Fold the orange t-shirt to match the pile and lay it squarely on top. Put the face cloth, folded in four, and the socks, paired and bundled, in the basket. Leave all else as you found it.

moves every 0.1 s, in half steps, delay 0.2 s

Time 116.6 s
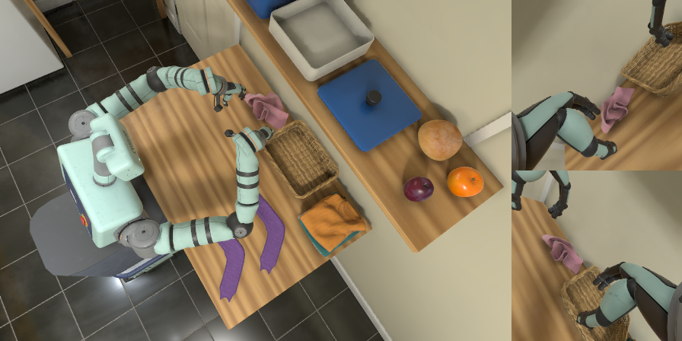C571 R521751362500600500568500573050t512508604i518571605m503571605e503755288 L496751402501600499416500446051t512492604i518429606m503429605e425751420

B500525500
B500517500
B500510500
hold
hold
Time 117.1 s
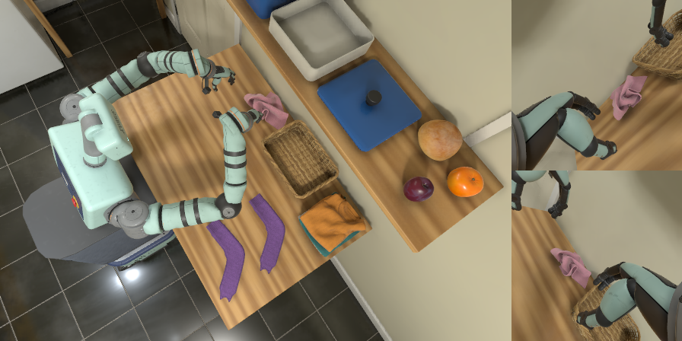C571 R512751376500600500568500574050t512508604i518571605m503571605e494755302 L487751416501600499416500446051t512492604i518429606m503429605e416751434

hold
hold
hold
R496498501 L496498501
R498512501e506488482 L500512500e490486516
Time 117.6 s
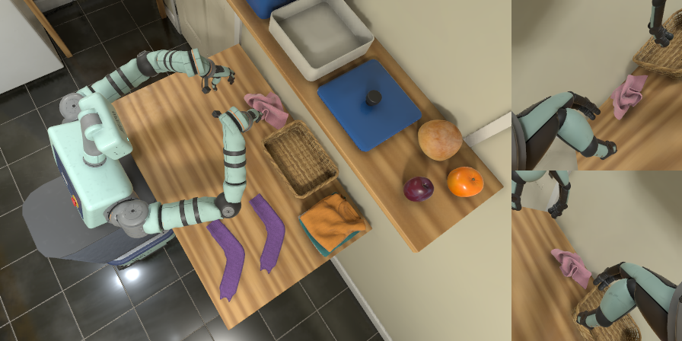C571 R512751376500600501568500574050t512508604i518571605m503571605e494755303 L487751416500600500416500446051t512492604i518429606m503429605e415751435

R501532502498500501500e511482463 L503532500498500501500e478474533
R503542500e514492466 L500542503e479482532
R500534500e511500476 L497534503e482486525
R495516497e506496482 L493516498e484480515
R491494495502500499500e499484486 L489492496500500497500e487472506
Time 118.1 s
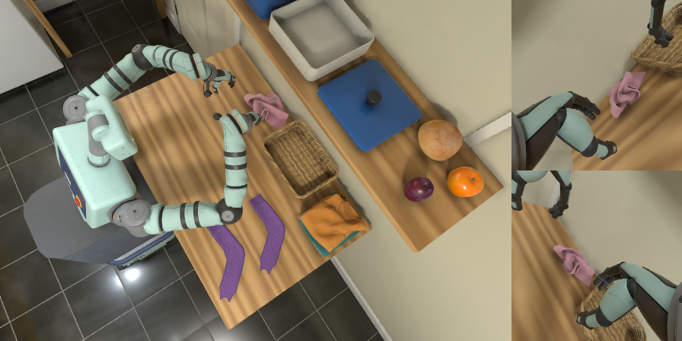C571 R513758377500600499568501573050t512508604i518571605m503571605e496753296 L488758417500600499416499446051t512492604i518429606m503429605e411747440

R491484495 Le490482500
R493488495502500499500
hold
hold
R520512525500502500500t500501500i500499500
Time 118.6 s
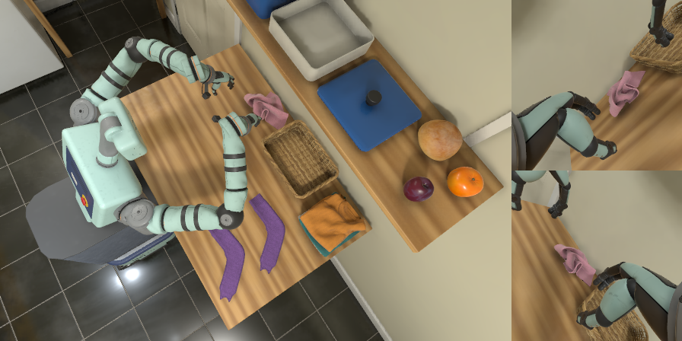C571 R512759376501600500568499573050t512508604i518571605m503571605e496749292 L487759416501600500416501446051t512492604i518429606m503429605e407741442

R538522547502506499500t500502500i500498500m500498500
R544530555503508497500t501506500i500496500
R544532552505508496500t500502500i500498500
R545534549503508495500t500504500i500497500m500498500
R545536546503508495500t500511499i500492500m500495500
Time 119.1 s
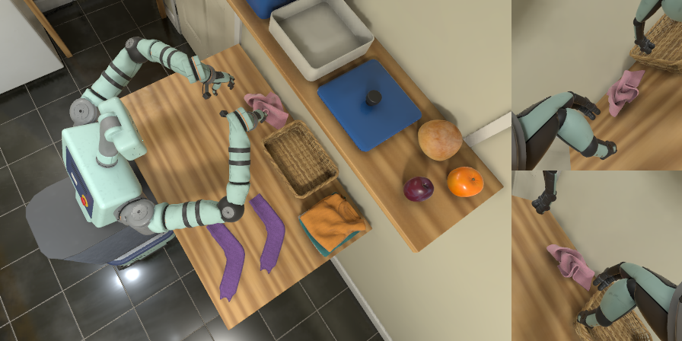C571 R519764384500600501570499571047t513510604i518569605m503570605e496753300 L487760416501600499416500446051t512492604i518429606m503429605e407741442

R545540540503508495500t500501500i500499500m500499500
R546544538503510495500t500507499i500495499m500497499 L497496500
R545548533503508497500t500497500i500501500m500498500
R544552529500506500500t500500501i500498500
R543558525497504503500t500500501m500500501
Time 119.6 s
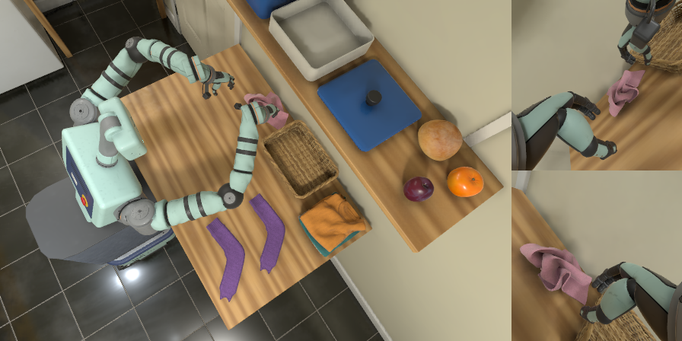C571 R532775397503600503576495565036t513517604i518564605m503566605e495759312 L487760416501600500416500446051t512492604i518429606m503429605e407741442

R540560521497504503500t501508499i500495500m500498500
R537562514497506503500t500502500i500498500m500496500
R531560506497506503500t500508498i500495499m500496499
R517538502t499497500i500501500m500498500
R503512497
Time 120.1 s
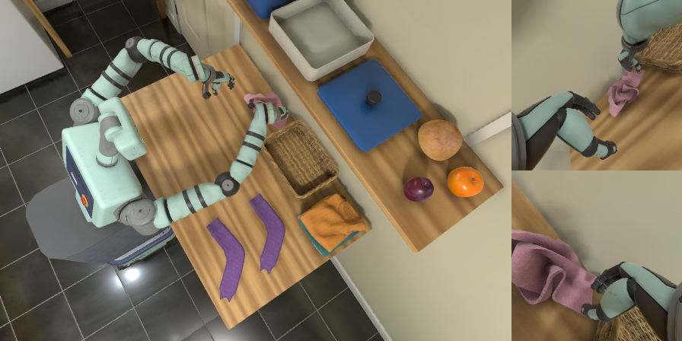C571 R544792403500600501579500562028t513521604i518560605m503563605e492766324 L487760417501600499416500446051t512492604i518429606m503429605e407741442

hold
hold
R496498498
R499506498
R500510497
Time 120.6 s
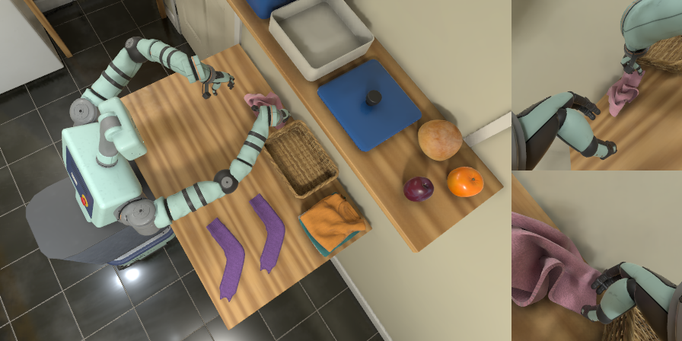C571 R547797404500600500579500561030t512518604i518561605m503561605e491768326 L487760416501600499416500446051t512492604i518429606m503429605e407741442

R499506498
R497504497
R496504498
R496504498
hold
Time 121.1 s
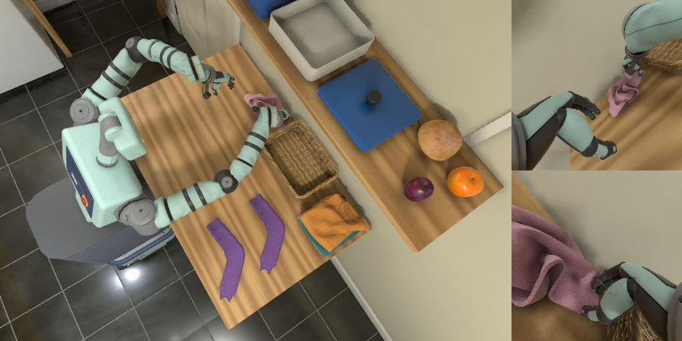C571 R547800404500600500579500561030t512518604i518561605m503561605e491769327 L487760417501600499416500446051t512492604i518429606m503429605e407741442

R496500495
hold
R496502498
Rt501500500
hold
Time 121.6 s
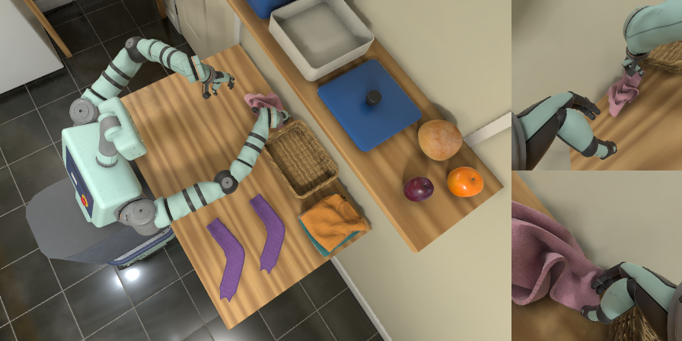C571 R547801404500600500579500561030t512518604i518561605m503561605e491769326 L487760417501600499416500446051t512492604i518429606m503429605e407741442

hold
R496502498t501500501i500499501
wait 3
Rm500499500
Rt501501500i500498499m500497500
Rt501502500
R499502498t501504499i500496499m500497500
Rt501506499m500499500
Rt501514496i500491498m500497499
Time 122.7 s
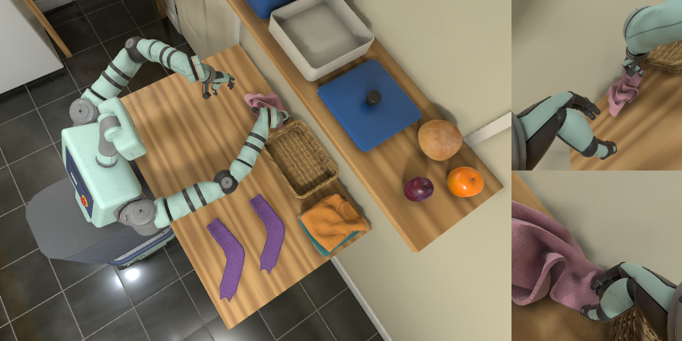C571 R547801404500600500579500561027t512519605i518559605m503558605e491769327 L487760416501600499416500446051t512492604i518429606m503429605e407741442

R499502498t502523493i500486496m500494498
Rt503526489i499483494m500492497
R497500500t502519492i499487495m500493498
Ri499488496m500494499
R499498498t502517492i500487495
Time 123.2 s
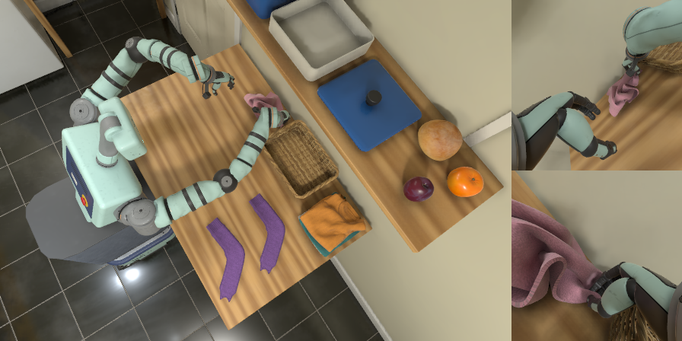C571 R548801404500600500579500561003t513535601i517549603m503552603e491769327 L487760417501600499416500446051t512492604i518429606m503429605e407741442

R499500498t503518492i500486495m500494499
R499502498t503519491i500485494m500493498
R499502498
Rt503520490i499484493m501493497
R497502500
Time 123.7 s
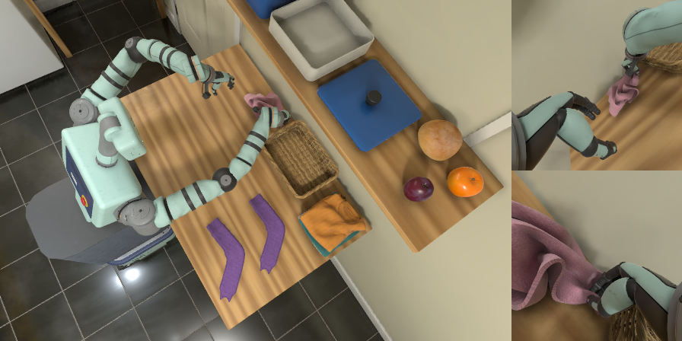C571 R548801405500600500579500561002t514535602i518548604m503550604e490769328 L487759416501600499416500446051t512492604i518429606m503429605e407741442

R500504500t503521490
hold
R497502497m500493498
hold
hold
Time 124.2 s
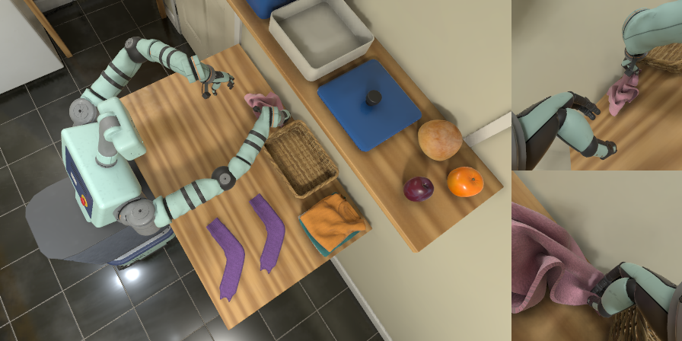C571 R549801405500600500579500561001t512535602i514548604m503549604e489769330 L487760416501600499416500446051t512492604i518429606m503429605e407741442

R497502497
hold
R497500497i503483493
hold
Rt504522489
Rm501493497
hold
R496498495 L496498501
R490474498502500499500 L486498511501504502500
R483448498503500497500 L476498524501506502500
R475436497503500497500 L467498529500508500500
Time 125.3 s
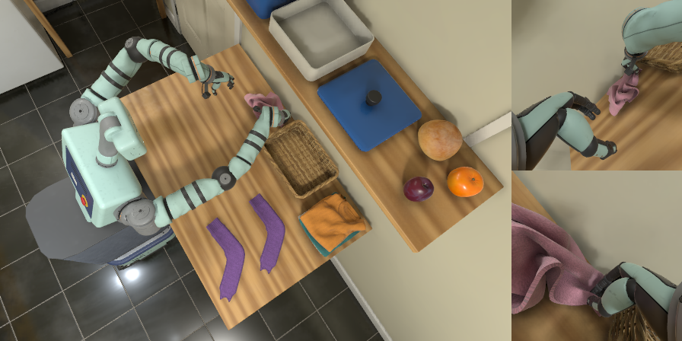C571 R549799405500600500579500561001t512534602i514548604m504549604e490768329 L486760418500600500415500447051t512492604i518429606m503429605e406742444

R468436495502500496500 L464500529500508500500
R463440496502500496500 L464502529500506500500
R462444495503500497500 L463502527501508502500
R458448493 L464504526501510502500
R455450492 L463506524498510501500
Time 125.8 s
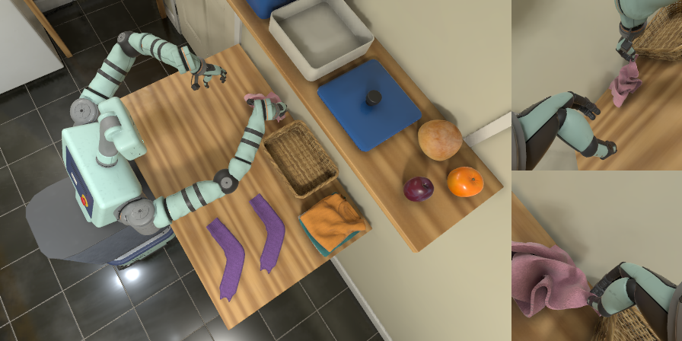C571 R541783405504600503579495561001t512534602i514548604m504549604e492763324 L477761426500600501411500454051t512492604i518429606m503429605e397744452

R452452492500500500500 L462508523498510501500
R450456492 L462508520500510500500
R446460490 L465512518501508502500
R444462488 L464512516501508502500
R444466488e499478493 L463512514500508500500
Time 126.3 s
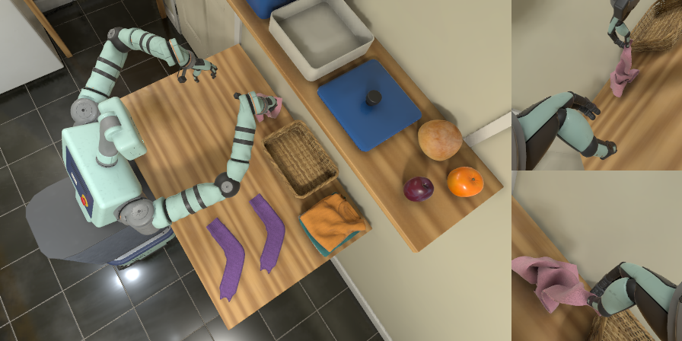C571 R529772404505600503579494561001t512534602i514548604m504549604e493759321 L468763432501600500408501462051t512492604i518429606m503429605e388748457

R443468487 L464514513498510501500
R441472484 L464516513498510501500
R438478481 L466514512500510500500t500498500i500502500m500501500
R438482478498500504500 L466516509501510502500t500495500
R440484476497500505500 L466516509500510503500t500497500i500501500m500502500
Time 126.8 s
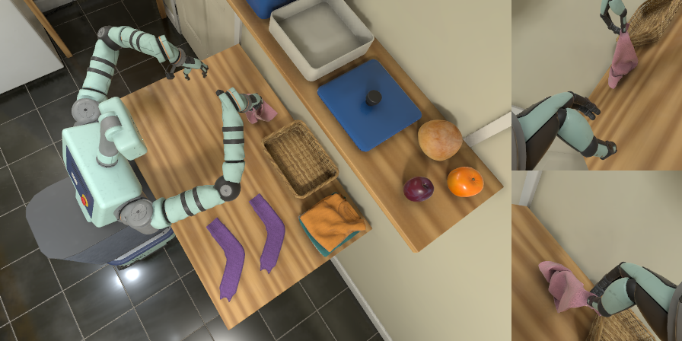C571 R512764400505600504579494560001t512534602i514548604m504549604e493752315 L457769436501600500404501471051t512492604i518429606m503429605e374753463

R440486476t504523489 L468516508498512501500t500496500i500502500
R440488476498500504500 L469518507500512500500t501490499i500507499m500504499
R440488474497500505500 L471518505500510500500t500499500i500501500m500501500
R441490471i503482492m500492496 L471518503500510500500t500493500i500504500m500503500
R441492471498500504500 L473518501501510502500t500503500i500500501
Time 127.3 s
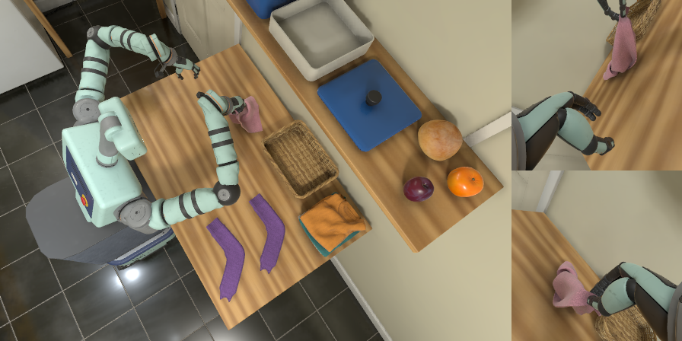C571 R497761394502600502580497560001t512535603i514548604m504549604e493747311 L449774439500600500402500480038t513484604i518434605m503432605e365755465

R445494473497500505500 L476516502500508503500t500503500i500501500
R468496482 L486508498498506501500
R489496493m501491496 L496502498500502500500
hold
Rt504523488
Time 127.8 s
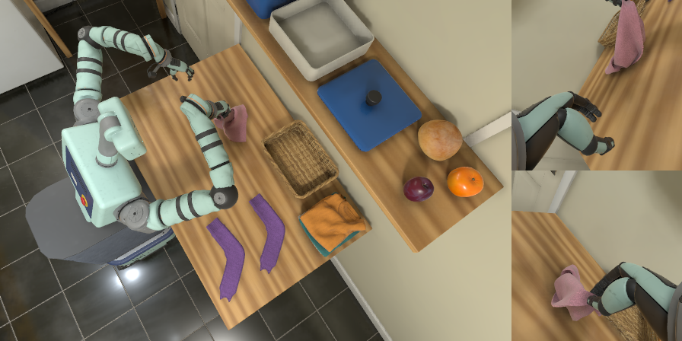C571 R485760388500600500580500560001t512535603i514548604m503549604e491740307 L444778439500600500401500487039t513487604i518435605m503434605e356757465

R497498497
L497496497
R497496497 L497494497
R497488497e497494500 L497488497e504500499
R496474495502500499500e489472493 L497476497e503488497
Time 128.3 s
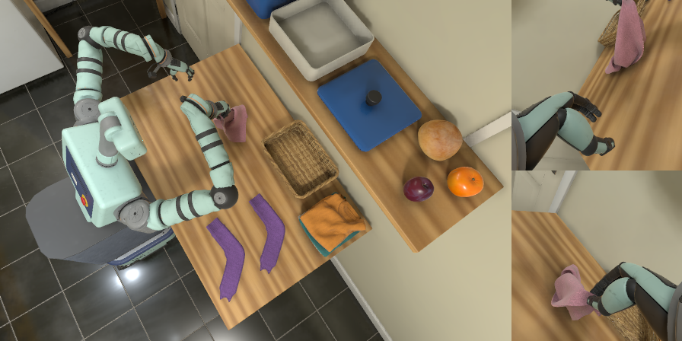C571 R485760388499600500580501560001t512535603i514548604m504549605e491740307 L444778439500600500401500487040t513487604i518435605m503435605e356757465

R495462494e486458488 L496464495502500499500e501474494
R493454495e480446488 L495454494e497460490
R493450495502500499500e478442489 L496448495e497452490
R497450497e481448492 L497450497500500500500e501458492
R502452499e483452495 L500452500e500458490
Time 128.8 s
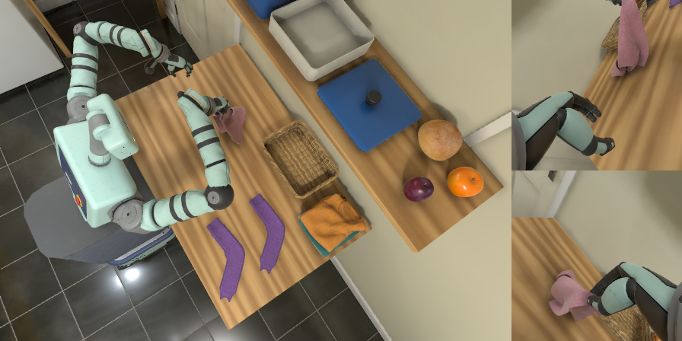C571 R484749387500600501580499560001t512535603i514548605m504549605e486726304 L443768439501600501401501487040t513487604i518435605m503435605e354747463

R502452499e482450494 L502452499e497452490
R499452496e483450495 L500452497502500499500e497452490
R497454497e483454495 L499454496e497456490
R499456498e483454498 L499456498e497456490
R502456499e485456497 L499456498e500456490
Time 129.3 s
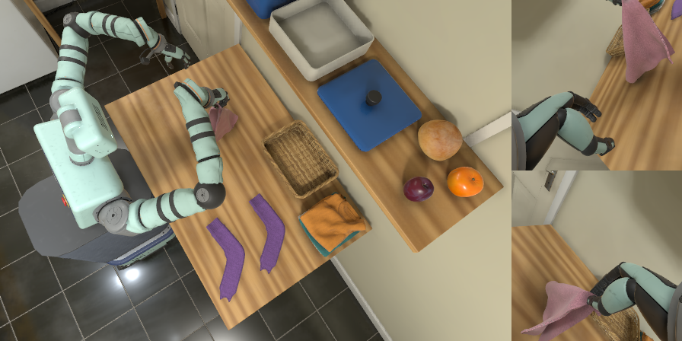C571 R484737387500600501580499560001t512535603i514548605m504549605e481714302 L443756439501600501401501487040t513487604i518435605m503435605e353736460

R500458497e486458498 L499456498e500458490
R499456498e484458500 L500456497e500458490
R500458497e486460498 L500458497e500460490
R500460497e487462500 L500460497500500500500e502460490
R499460498e486460501 L499460498e500460490
